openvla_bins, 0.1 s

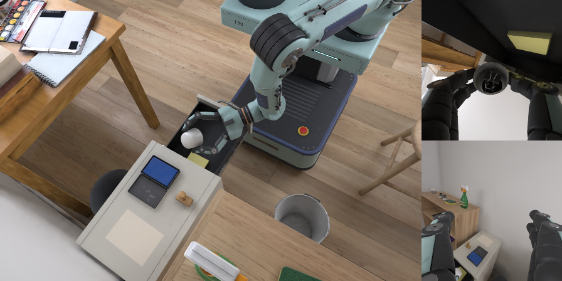R -248 -343 704, -2 92 -39, -100 -3 -1, 152, tips 0 -92 177, 15 90 178, -15 90 178. L -60 -6 1083, -91 39 12, 39 92 -2, 52, tips 0 38 176, 15 -37 178, -15 -37 178. Camera 1060, -10 -45 -89

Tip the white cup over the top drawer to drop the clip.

128 128 128 128 128 128 255 128 128 128 128 128 128 128 128 128 128 124 125 109 130 131 63 128 128 128 128 128 128 128 128 128
